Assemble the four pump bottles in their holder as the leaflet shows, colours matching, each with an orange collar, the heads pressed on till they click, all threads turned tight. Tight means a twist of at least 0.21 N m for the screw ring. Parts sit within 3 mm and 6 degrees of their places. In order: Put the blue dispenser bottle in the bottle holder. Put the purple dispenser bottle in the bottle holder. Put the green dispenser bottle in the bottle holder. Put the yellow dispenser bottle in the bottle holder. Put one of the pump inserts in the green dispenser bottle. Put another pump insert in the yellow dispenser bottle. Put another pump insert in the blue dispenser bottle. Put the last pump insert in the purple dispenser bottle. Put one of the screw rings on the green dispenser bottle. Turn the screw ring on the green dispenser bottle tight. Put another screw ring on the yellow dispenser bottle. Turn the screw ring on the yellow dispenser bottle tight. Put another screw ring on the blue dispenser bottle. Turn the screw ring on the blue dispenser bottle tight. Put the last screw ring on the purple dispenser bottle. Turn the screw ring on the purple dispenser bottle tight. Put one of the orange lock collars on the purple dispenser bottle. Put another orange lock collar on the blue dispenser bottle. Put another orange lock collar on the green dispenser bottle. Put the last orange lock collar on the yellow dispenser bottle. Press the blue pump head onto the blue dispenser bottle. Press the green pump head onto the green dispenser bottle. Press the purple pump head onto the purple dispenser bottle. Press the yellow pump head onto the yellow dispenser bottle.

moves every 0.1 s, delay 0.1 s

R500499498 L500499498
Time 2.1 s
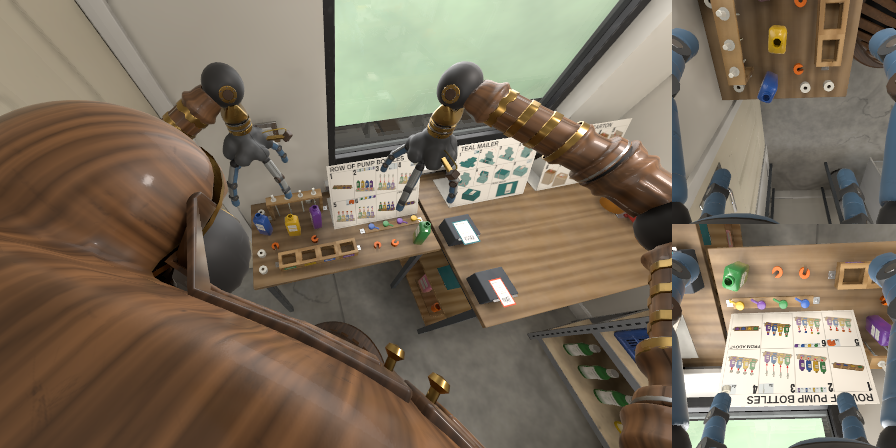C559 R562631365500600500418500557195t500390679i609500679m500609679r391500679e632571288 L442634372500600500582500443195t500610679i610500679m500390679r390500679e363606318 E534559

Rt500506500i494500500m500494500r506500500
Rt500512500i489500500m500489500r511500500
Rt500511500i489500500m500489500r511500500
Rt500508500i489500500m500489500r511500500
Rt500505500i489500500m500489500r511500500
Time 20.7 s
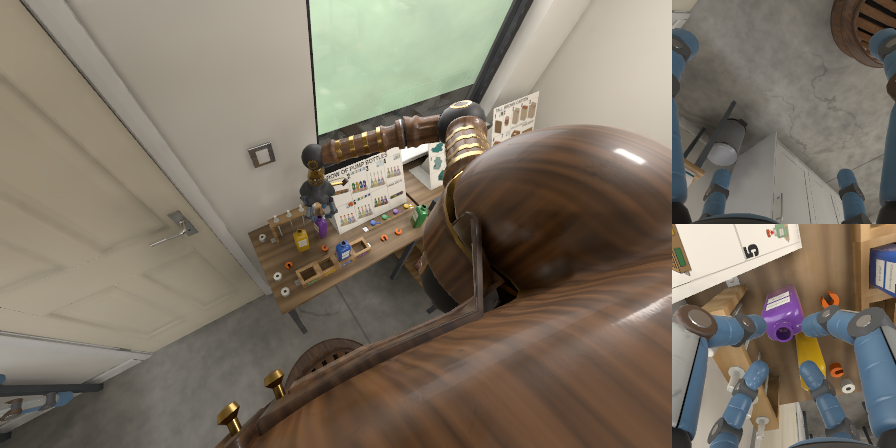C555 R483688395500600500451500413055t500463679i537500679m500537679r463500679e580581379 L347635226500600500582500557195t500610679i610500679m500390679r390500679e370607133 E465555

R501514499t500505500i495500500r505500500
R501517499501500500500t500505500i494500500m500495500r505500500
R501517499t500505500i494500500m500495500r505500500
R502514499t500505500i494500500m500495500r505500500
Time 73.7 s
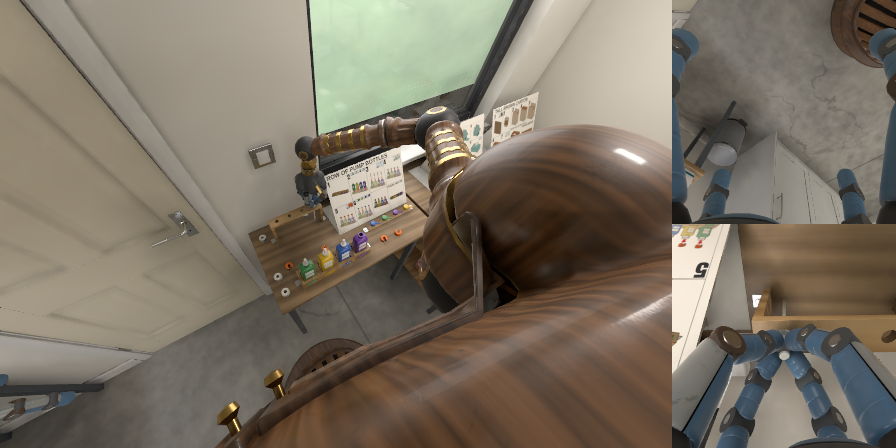C556 R475694414499600501404499528009t500486679i514500680m500515680r484500679e568586381 L347636226500600500582500557195t500610679i610500679m500390679r390500679e370608133 E465555

Rt500500499i499500499m500499499r506500500
Rt500504498i495500497m500494497r503500498
Rt500508496i490500494m500490494r507500495
Rt500509496i488500494m500488494r509500494
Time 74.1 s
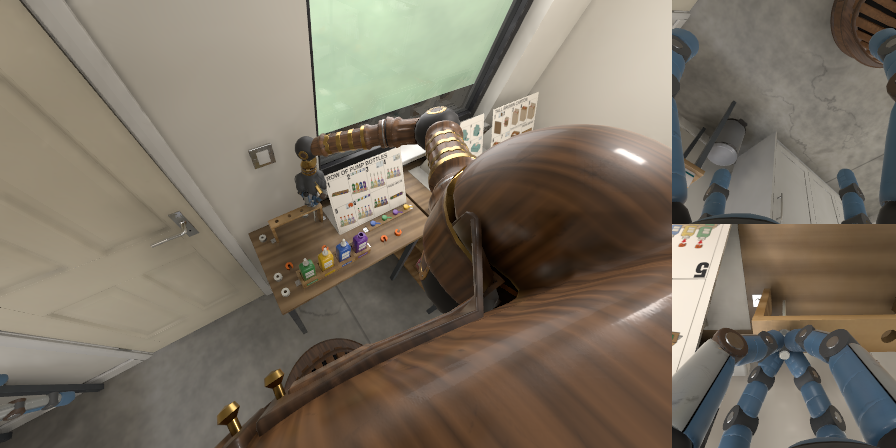C555 R475694414499600501404499528007t500487680i514500680m500514680r486500680e568586382 L347636226500600500582500557195t500610679i610500679m500390679r390500679e370608133 E465555

hold
R502498500
R502488500e499491502
R501476499e500484503
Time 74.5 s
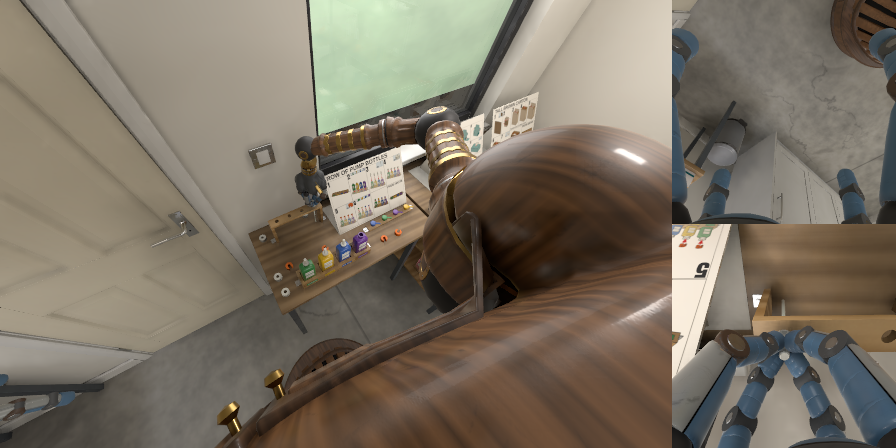C556 R475694414499600501404499528006t500488680i513500680m500514680r487500679e568586382 L347636226500600500582500557195t500610679i610500679m500390679r390500679e370608133 E465555

R501465499e502480503
R501461499t500508495i488499493m501487493r510500494e504478502
R501459500t500509495i487499493m501486492r511500494
R501459500t500510494i486499492m501485491r512500493
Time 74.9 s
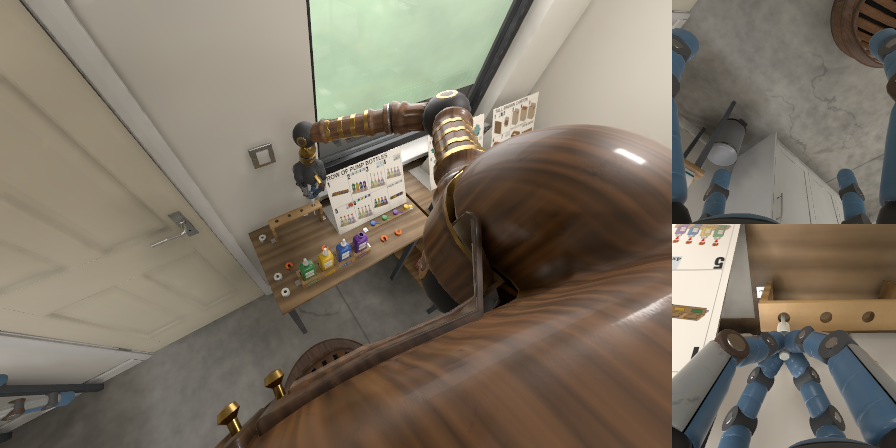C556 R475679414499600501404499528006t500488679i512500680m500513680r487500679e570577382 L347636226500600500582500557195t500610679i610500679m500390679r390500679e370608133 E465555

R501460500m501485492
R502461499t500510495e501477501
R504466497
R508472494
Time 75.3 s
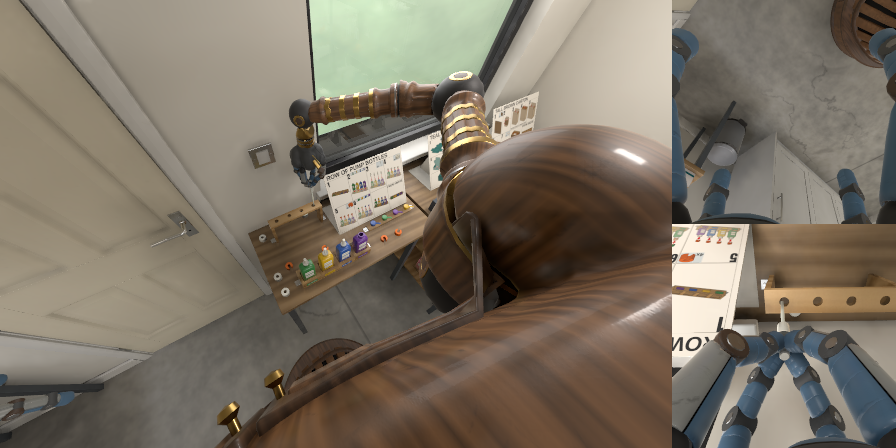C556 R475663414499600501404499528005t500488679i512500680m500513680r487500679e573567382 L347636226500600500582500557195t500610679i610500679m500390679r390500679e370608133 E465555

R520478485
R532483475e530487490
R542486468t500509495i487500493m501486492r511500494e539487485
R547490464t500510494i486500492e543489481
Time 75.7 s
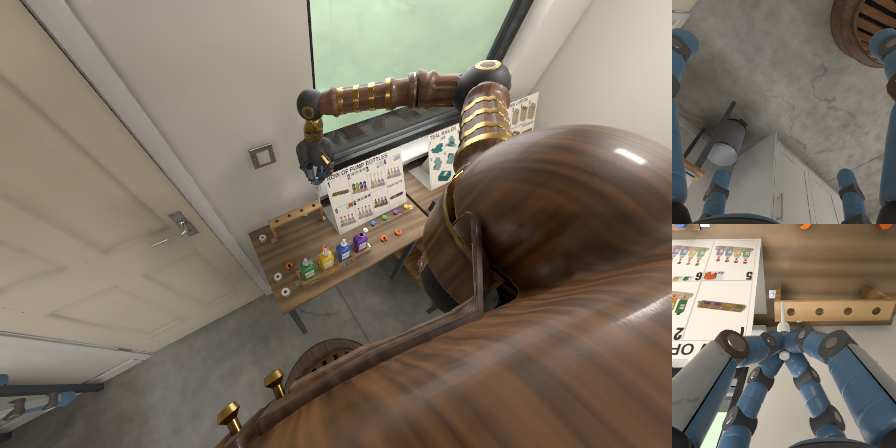C556 R485653406499600501404499528005t500488680i512500680m500513680r487500679e583561379 L347637226500600500582500557195t500610679i610500679m500390679r390500679e371609133 E465555

R548495462e546492477
R547497462i486499492r512499493e544493475
R547501462m501485492e541495473
R547502463e541495470
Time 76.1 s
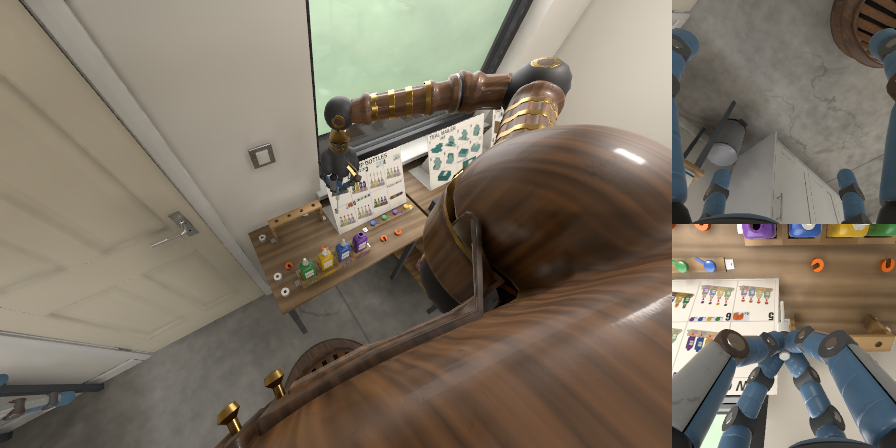C555 R503650392499600502404498528005t500488679i512500680m500513680r487500679e603556369 L347636226500600500582500557195t500610679i610500679m500390679r390500679e370608133 E465555

R545506464e539498469
R542509466
R531513475t500509496i488500494m501487493r510500495
R519513485t500508496i489500494m501488493r509500495
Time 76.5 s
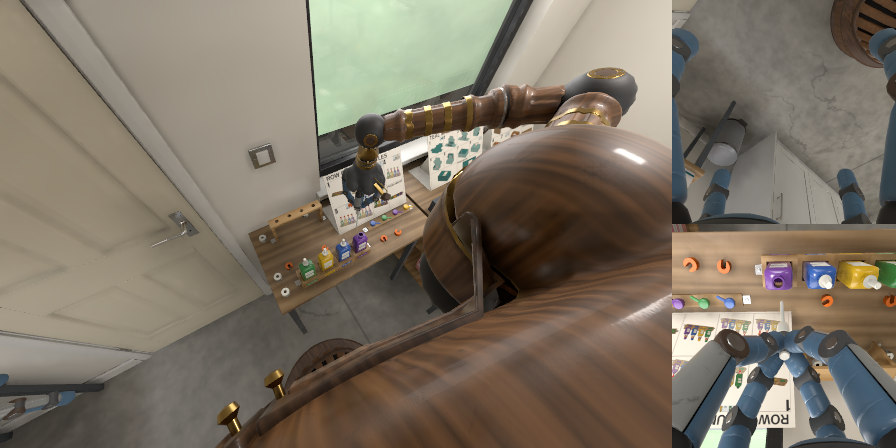C555 R523654375499600502404498528005t500488679i512500680m500513680r487500679e621555355 L347636226500600500582500557195t500610679i610500679m500390679r390500679e370608134 E465555

R508508493i490500495m501489494r508500496
R502503498
hold
hold
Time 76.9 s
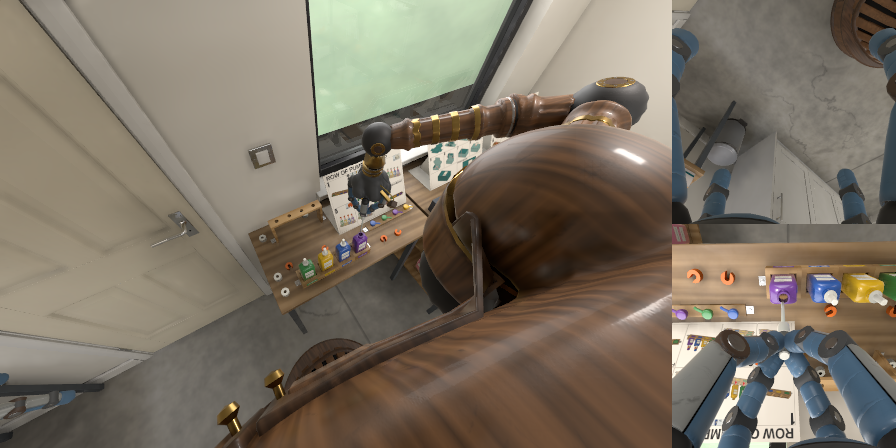C555 R526657373499600501404499528006t500488680i513500680m500513680r487500679e625557351 L347636226500600500582500557195t500610679i610500679m500390679r390500679e369608134 E465555

R502503497498500500500
R503507497497500500500
R502511498
R501515500
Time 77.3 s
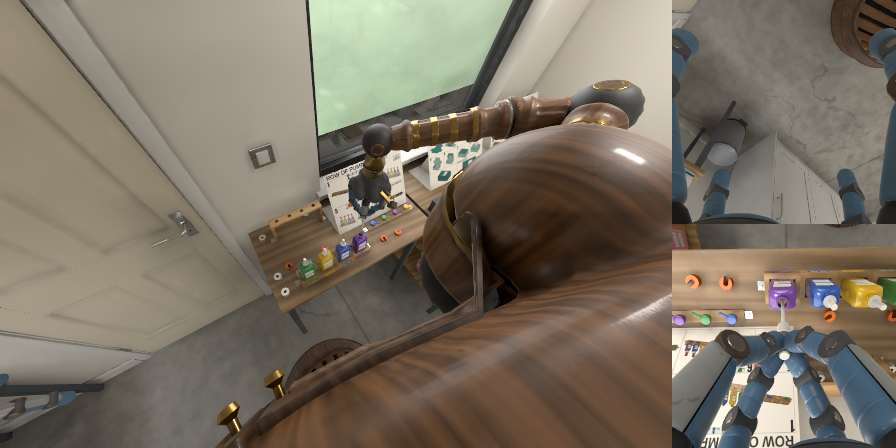C555 R527658372499600498404500528006t500488680i513500680m500513680r487500679e625558351 L347636226500600500582500557195t500610679i610500679m500390679r390500679e370608134 E465555

R501524500e497514504
R501532499e496519505
R501536499i489499494m501488493r509500495e496524504
R501536499t500509495i487499493m501487493r510500495e496525503
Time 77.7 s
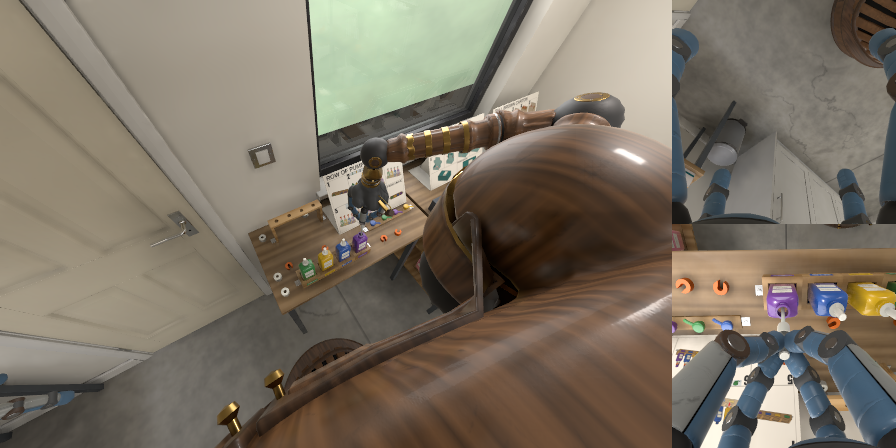C555 R527670372499600498404500528006t500488680i513500680m500513680r487500679e624564352 L347636226500600500582500557195t500610679i610500679m500390679r390500679e369608134 E465555

R501531499t500510494i486499492m501485492r511500494e495521503
R501526499r512500493
R500523499
R500521499
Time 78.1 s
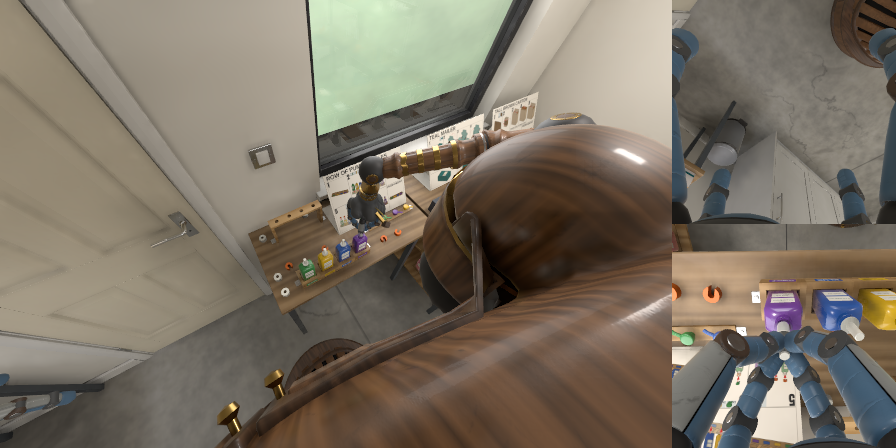C555 R527685372499600498404500527005t500488679i512500680m500513680r487500679e622574353 L347637226500600500582500557195t500610679i610500679m500390679r390500679e370608134 E465555

R501516499
R501510499t500509495i488499493m501487493r509500495
R501504499t500508496i489500494m501488494r508499496
R501501499
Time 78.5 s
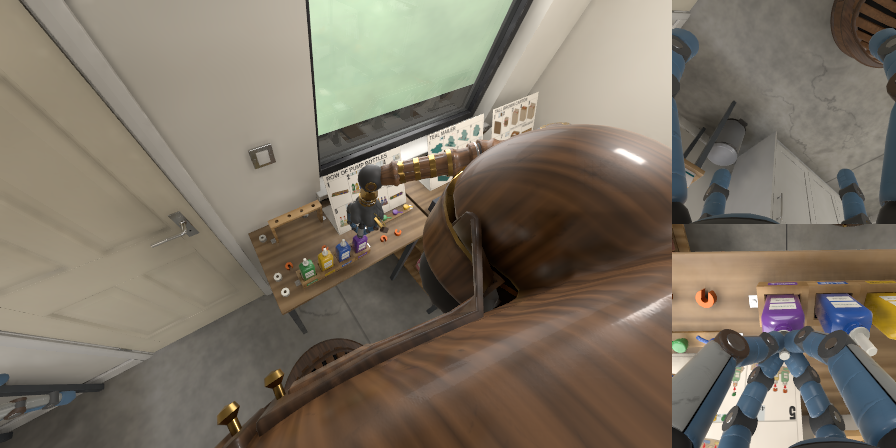C555 R527691372499600498404500528005t500488679i512500680m500513680r487500679e621580353 L347636226500600500582500557195t500610679i610500679m500390679r390500679e370608134 E465555

hold
Ri490500495m502489494
hold
hold
R500500499
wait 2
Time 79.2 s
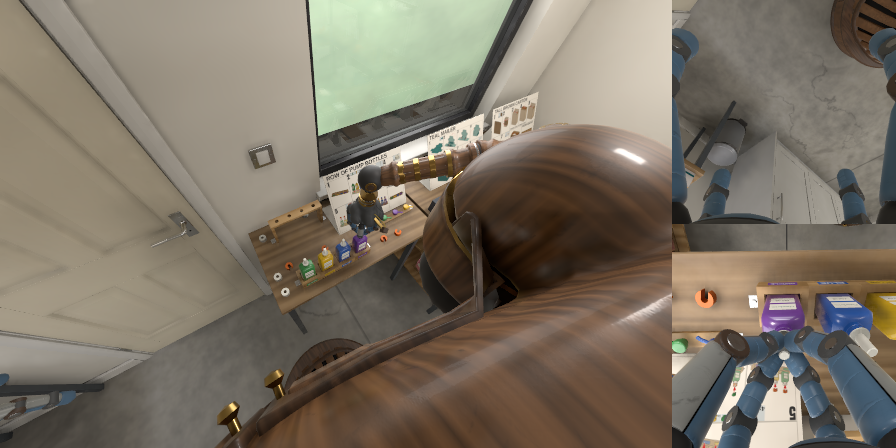C555 R527691372499600498404500528006t500488680i513500680m500513680r487500679e621580353 L347637226500600500582500557195t500610679i610500679m500390679r390500679e370608134 E465555

Ri489499493m501488493r509500495
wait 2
R500500500t500504498i495500498m501494497r504500498
Rt500499500i500500501m500500501r500500501
Ri501500500m500501500r499500500
R501500499t500499500i501500500m500501500r498500500
Rt500498499i502500499m500502499r498500499
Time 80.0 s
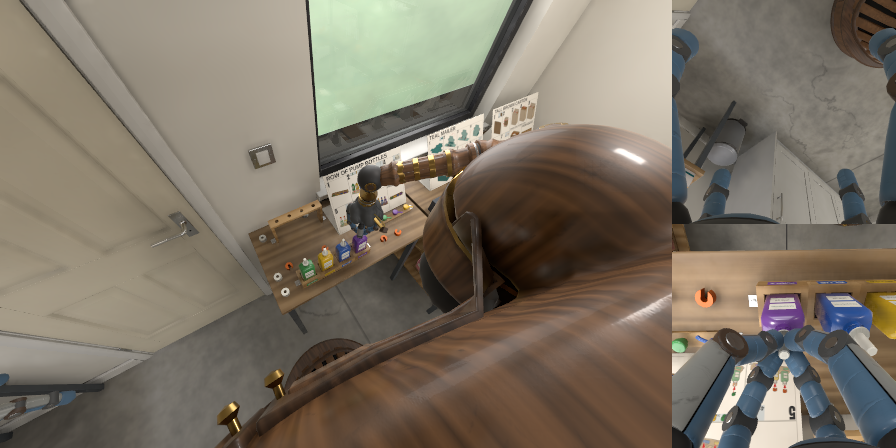C555 R527691372499600498404500528008t500486680i514500681m500514681r486500680e621580354 L347637226500600500582500557195t500610679i610500679m500390679r390500679e370608134 E465555

R501498499500499500500t500497500i503500500m500503500r497500500
R501488499t500492499i508500499m500508499r492500500
R499477499500498500500t500488499i512500499m500512499r487500500
R490468495500495500500t500485499i515500499m500515499r484500500e494478509
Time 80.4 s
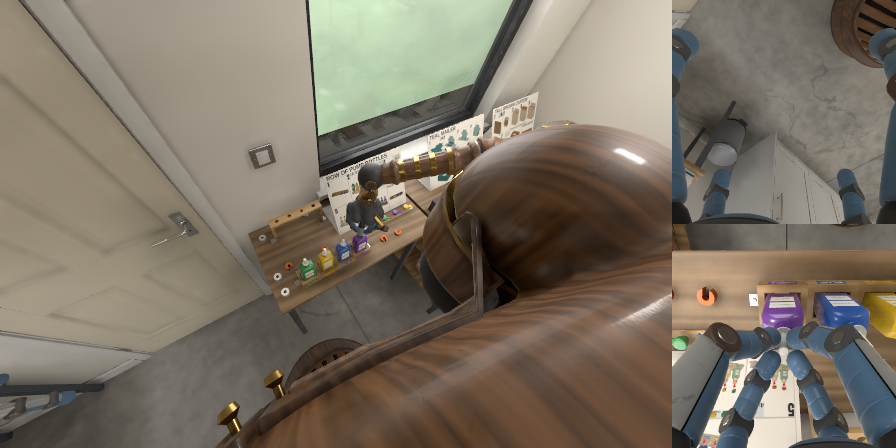C555 R527688372499600498404500526020t500480679i519500679m500519679r480500679e621579353 L347636226500600500582500557195t500610679i610500679m500390679r390500679e370608134 E465555

R478465491500491500500t500484500i517500500m500517500r482500500
R461470485500486500500t500485500i517500500m500517500r483500500
R449479481500481501500r489500500
R442489478500475501500r495500500e448499538
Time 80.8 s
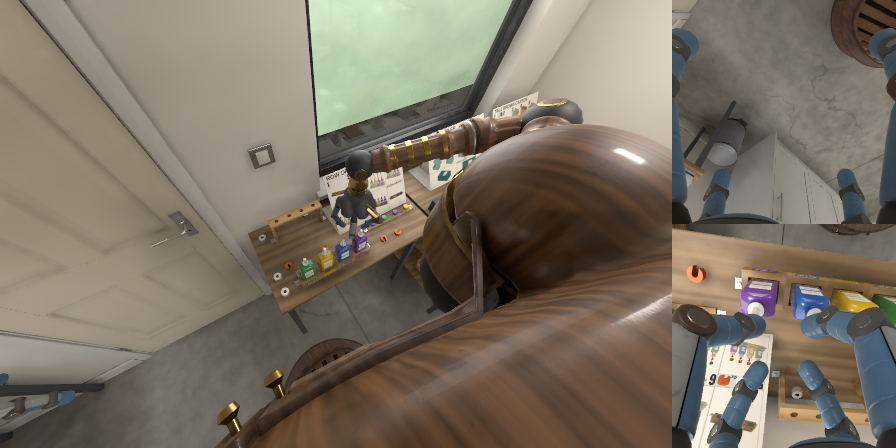C555 R517675369500600498401500514055t500462679i536500678m500536679r462500679e615570360 L347636226500600500582500557195t500610679i610500679m500390679r390500679e369608134 E465555

R441496477500471500500e439501539
R442502477501465500500e433504535
R442506477501460501500e431505530
R443510477500457502500e430505524
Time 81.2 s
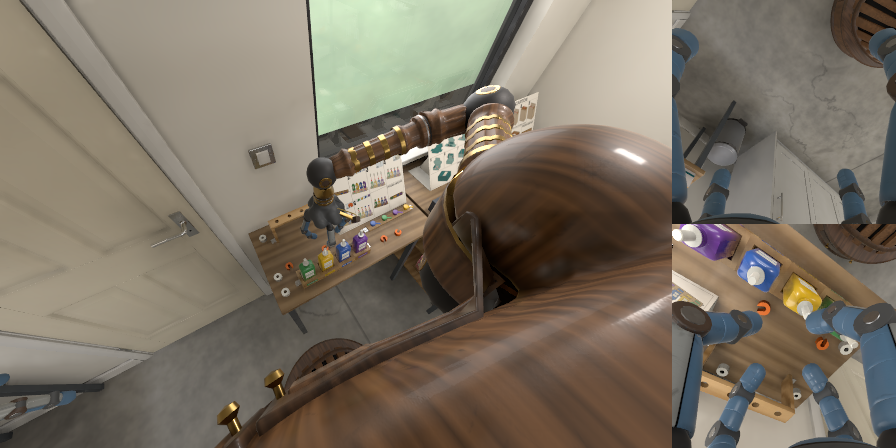C555 R489674358500600499407500462065t500458679i543500678m500543679r457500679e590572376 L347637226500600500582500557195t500610679i610500679m500390679r390500679e370609134 E465555

R444514477500456501500e429507519
R446517479500456501500e429508513
R447522479500457501500e431510508
R449527480501460502500e433513502
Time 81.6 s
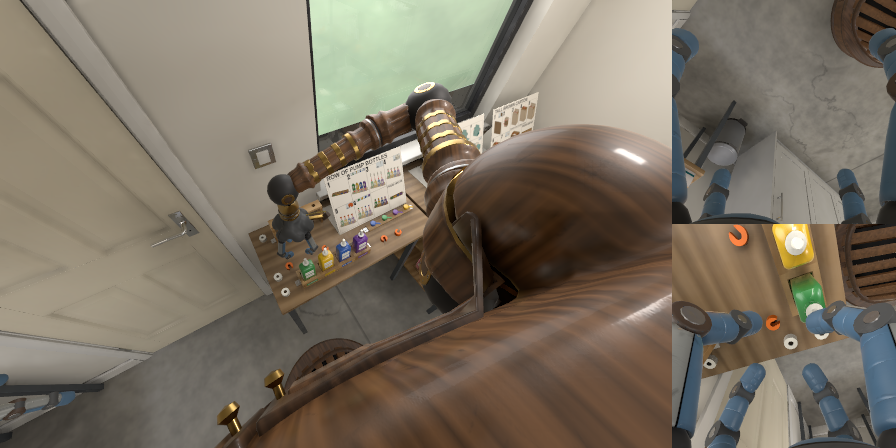C555 R467679350501600499444499417066t500458679i543500678m500543679r457500679e558573385 L347636226500600500582500557195t500610679i610500679m500390679r390500679e370608134 E465555

R452532481501464502500
R458540484500470501500
R466547487500475501500
R479553492501480502500e467530489
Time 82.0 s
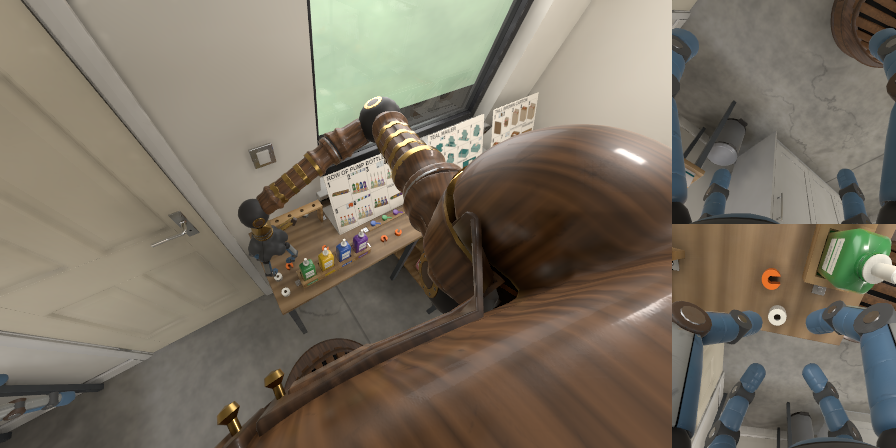C555 R443697341501600499501499400066t500458679i543500678m500543679r457500679e530581385 L347636226500600500582500557195t500610679i610500679m500390679r390500679e371608134 E465555

R490554496501485502500e478530489
R498544499500491502500e489526491
R502531501500495501500
R503516502501498501500
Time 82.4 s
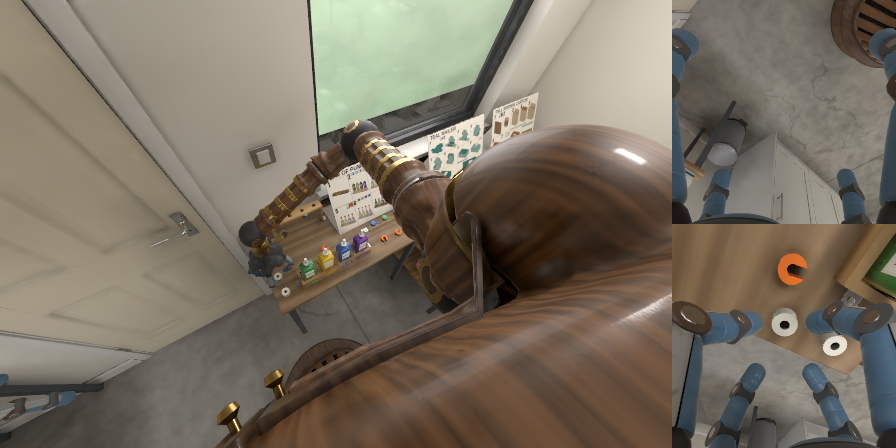C555 R438716339501600499521499402066t500458679i543500678m500543679r457500679e519593380 L348636226500600500582500557195t500610679i610500679m500390679r390500679e371608134 E465555

R502505500
R502500500500500501500
hold
hold
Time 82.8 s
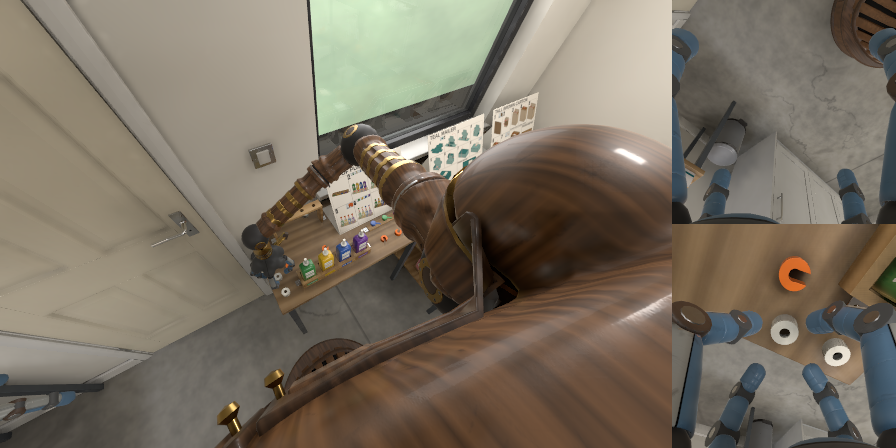C555 R439720340500600499524499403066t500458679i543500678m500543679r457500679e519596379 L347636226500600500582500557195t500610679i610500679m500390679r390500679e371608134 E465555

hold
hold
R502499500
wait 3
R502506500t500505500i496500500m500496500r505500500
R502514500501500500500
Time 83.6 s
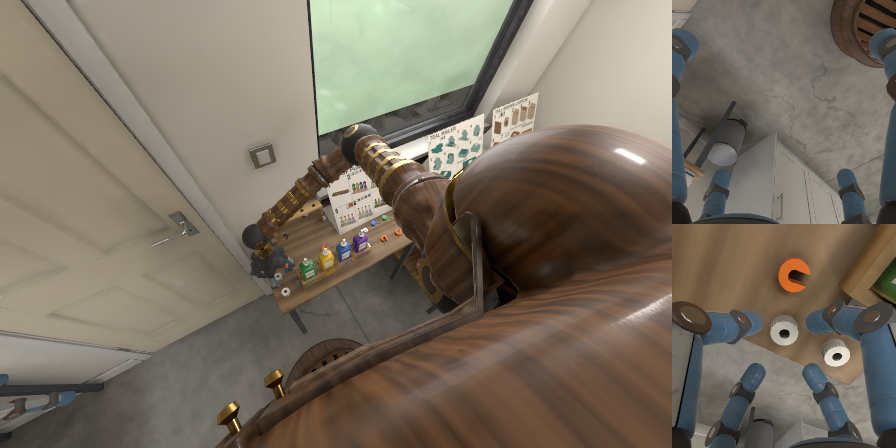C555 R439720340500600499523499403066t500458679i543500678m500543679r457500679e519596379 L347636226500600500582500557195t500610679i610500679m500390679r390500679e371608134 E465555

R502518499t500505500i496500500m500496500r505500500
R501517499t500505500i496500500m500496500r505500500
R501513500t500505500i496500500m500496500r505500500
R501509500t500505500i496500500m500496500r505500500
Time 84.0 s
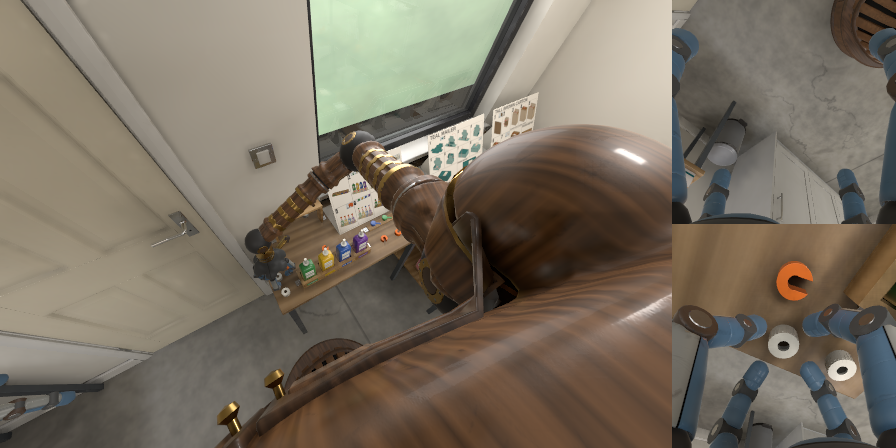C555 R439727340500600500523500403054t500464679i538500678m500538679r463500679e518600378 L347636226500600500582500557195t500610679i610500679m500390679r390500679e371608134 E465555

Rt500505500i496500500m500496500r505500500
Rt500505500i496500500m500496500r505500500
Rt500505500i496500500m500495500r505500500
Rt500505500i496500500m500495500r505500500
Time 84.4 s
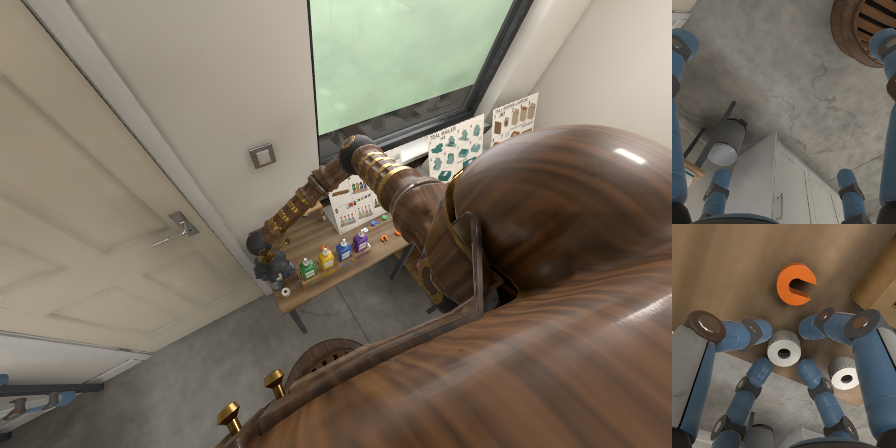C555 R439730340500600500523500403043t500471679i533500679m500533679r469500679e518602377 L347636226500600500582500557195t500610679i610500679m500390679r390500679e371608134 E465555

Rt500505500i496500500m500495500r505500500
Rt500505500i496500500m500495500r505500500
Rt500505500i496500500m500495500r505500500
Rt500501500i496500500m500499500r506500500
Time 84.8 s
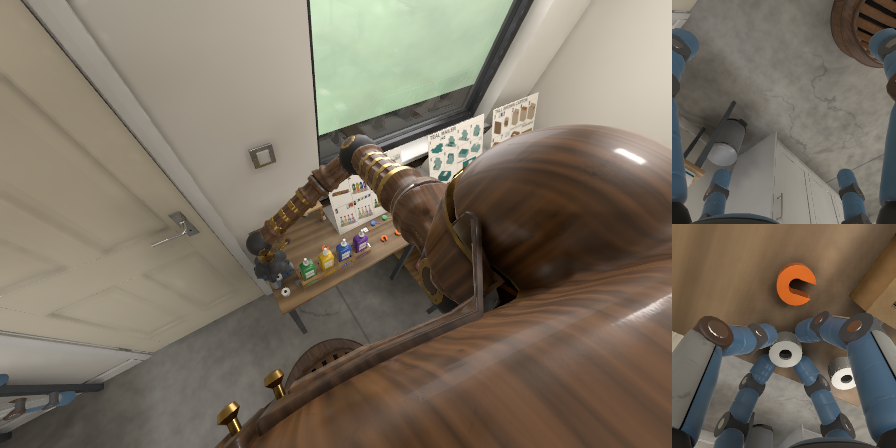C555 R439730340500600500523500403031t500477679i529500679m500528679r475500679e518602377 L347636226500600500582500557195t500610679i610500679m500390679r390500679e371608134 E465555

Ri495500500r501500499
Rt500500499i495500500m500500499
Rt500504499i498500499m500495499r506500498
Rt500507498i495500497m500491497r511500496
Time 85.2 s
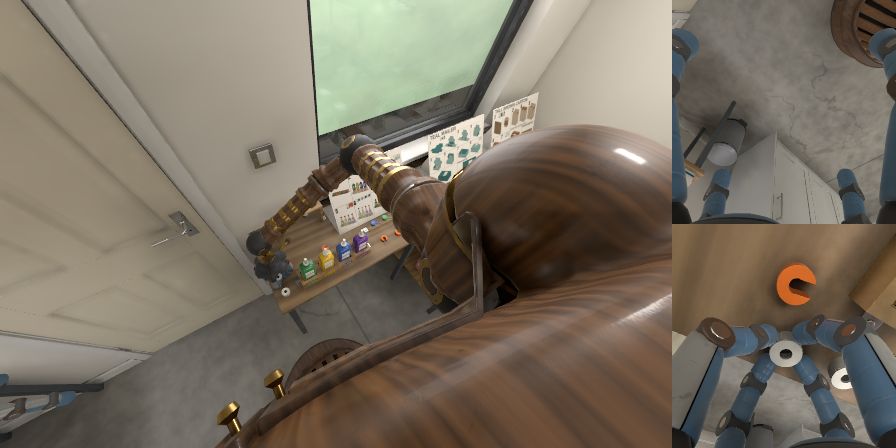C555 R439730340500600500523500403031t500477679i525500679m500528679r475500679e518602377 L347636226500600500582500557195t500610679i610500679m500390679r390500679e371608134 E465555

R501498499t500507497i493500496m500489496r513500495
R502489499500499500500m499490495r511500495
R503476500500497500500e501483506
R505462501500491500500e503470510
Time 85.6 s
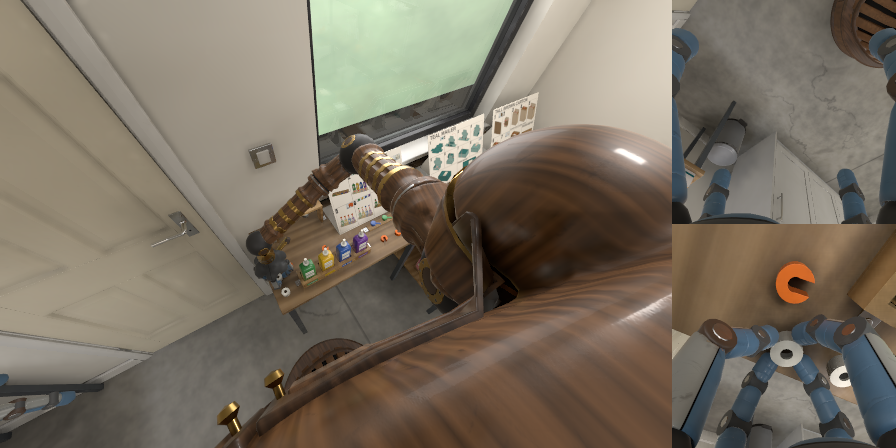C555 R439728339500600500524500403028t500479679i525500679m501527679r478500679e518601377 L347636226500600500582500557195t500610679i610500679m500390679r390500679e371608134 E465555

R509452500500483500500i492501496e504460512
R514448500500473500500t500507496i491501495m499489495r512500494e506453512
R519449500499465500500t500508496i490501495m499488495r513500494e509447511
R521454501499460499500i489501495m499487494r514500493
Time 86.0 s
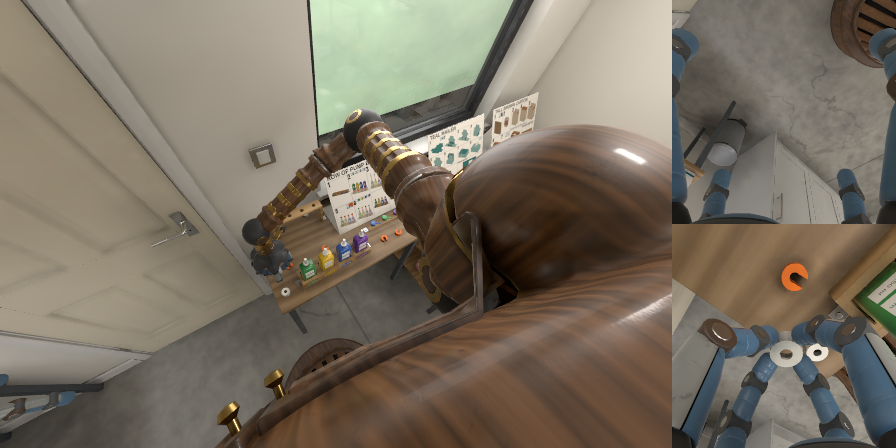C555 R443709340499600501548501412028t500479679i524500678m501526679r478500679e521584382 L348636226500600500582500557195t500610679i610500679m500390679r390500679e371608134 E465555

R522460501500459499500t500508496
R524463500499458499500
R528464501499459499500e515455501
R534465501499462500500e521454499
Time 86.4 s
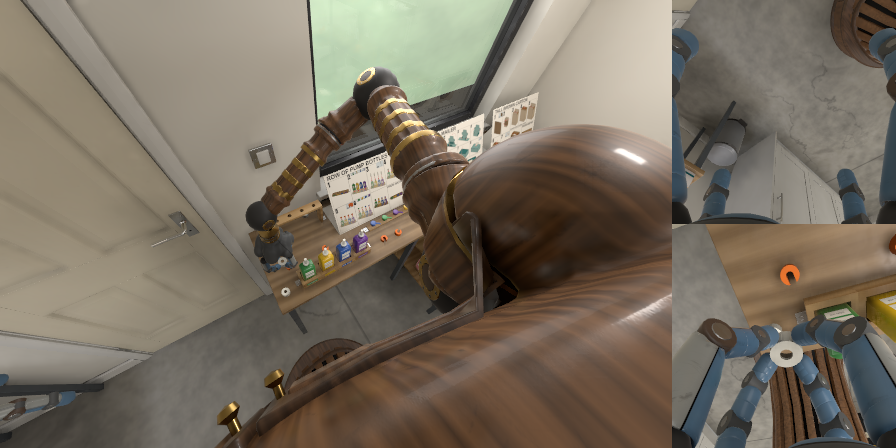C555 R450692340499600501586501449028t500479679i524500678m501526679r478500679e526563385 L347636226500600500582500557195t500610679i610500679m500390679r390500679e371608134 E465555

R539468501499466500500
R537479501500475500500
R531492501500485499500
R520506501499492499500
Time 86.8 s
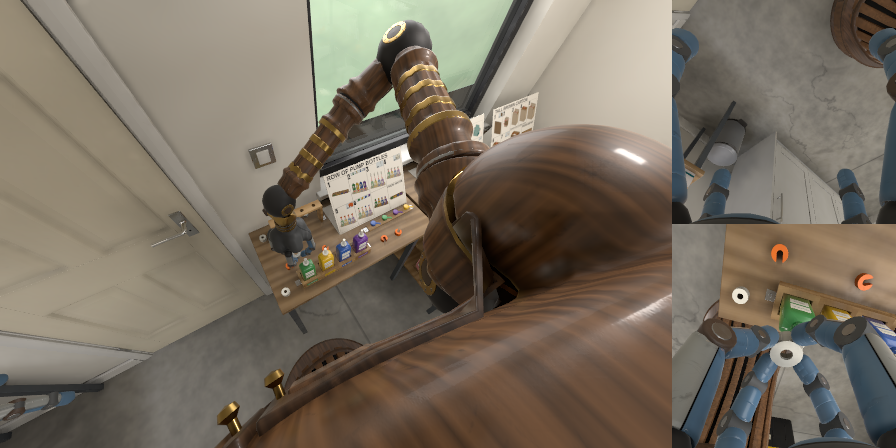C555 R466677340499600500600501504028t500479679i524500678m501526679r478500679e538545385 L347636226500600500582500557195t500610679i610500679m500390679r390500679e370608134 E465555

R511514501499495499500
R505511500500497499500t500507497i491502496m498489495r512499495
Rt500505498i493502497m498490496r510499496
R502500499500500500500r510499495
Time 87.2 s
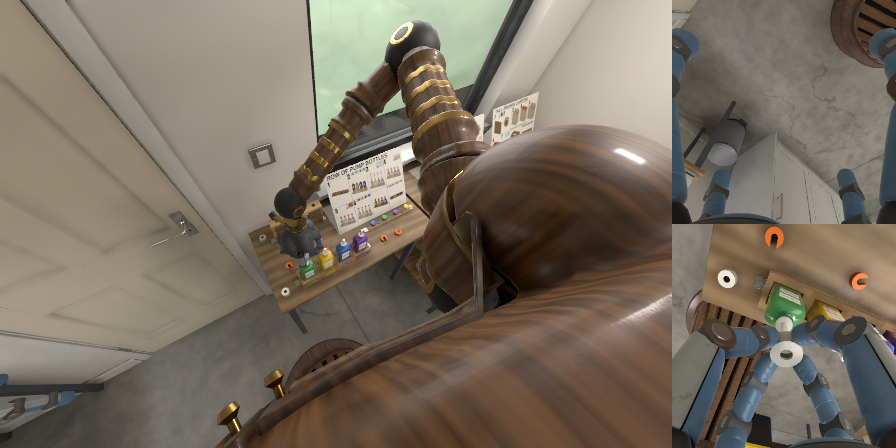C555 R472681341500600500599500514028t500479679i524500678m500527679r478500680e541546385 L347636226500600500582500557195t500610679i610500679m500390679r390500679e370608134 E465555

Rt500506497i493501497r511500495
R502500499500499500500
R501501499500494500500
R501503499500488501500
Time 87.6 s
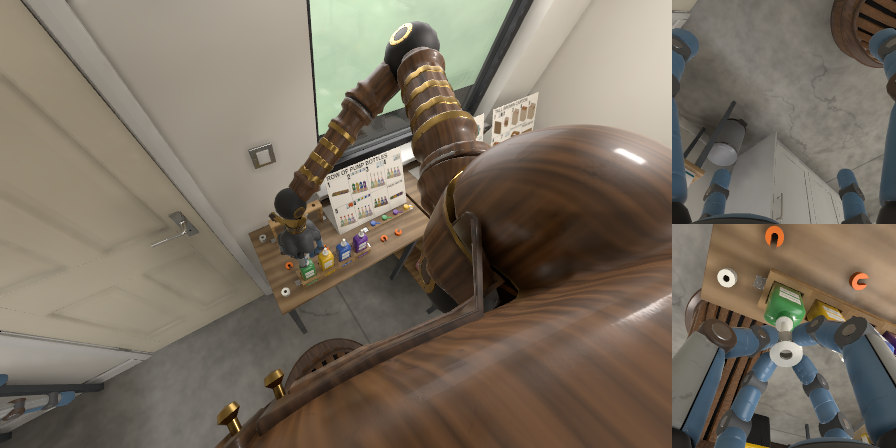C555 R472681340500600500599500515028t500479679i524500678m500527679r477499680e541546385 L347636226500600500582500557195t500610679i610500679m500390679r390500679e370608134 E465555

R501504499500484501500
R502505498500484500500i492500496m500489495r512501494
R502509499500488500500t500507496i491500495m500488494r513501493
R502513499500492500500t500508496i490500495m500486493r514501493
